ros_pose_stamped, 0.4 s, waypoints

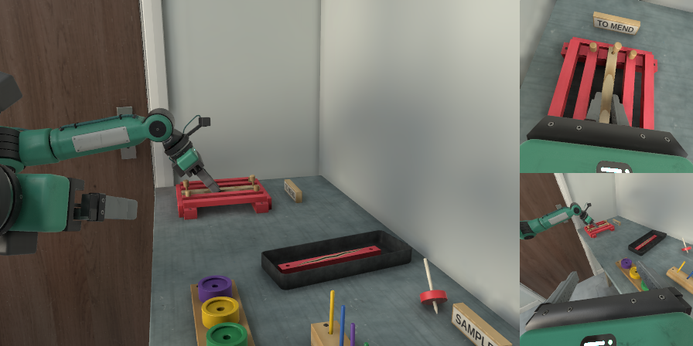R 439 -163 222, 48 79 -37, 86 -51 3, 110. L 723 450 41, 59 -7 -80, -12 -99 -1, 19. Base. Camera 479 -686 386, 30 92 -26, 95 -31 -2
right_pose: {position: {x: 0.4390, y: -0.1634, z: 0.2216}, orientation: {x: -0.716, y: -0.416, z: -0.493, w: 0.267}}
right_gripper: {position: 0.1100}
left_pose: {position: {x: 0.7230, y: 0.4498, z: 0.0409}, orientation: {x: 0.948, y: -0.058, z: 0.314, w: 0.017}}
left_gripper: {position: 0.0188}
base: {forward: 0.0000, left: 0.0000, turn_left: 0.000}

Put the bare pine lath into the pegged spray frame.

right_pose: {position: {x: 0.4391, y: -0.1631, z: 0.2216}, orientation: {x: -0.715, y: -0.416, z: -0.494, w: 0.267}}
left_pose: {position: {x: 0.7231, y: 0.4495, z: 0.0397}, orientation: {x: 0.948, y: -0.059, z: 0.313, w: 0.017}}
left_gripper: {position: 0.0358}
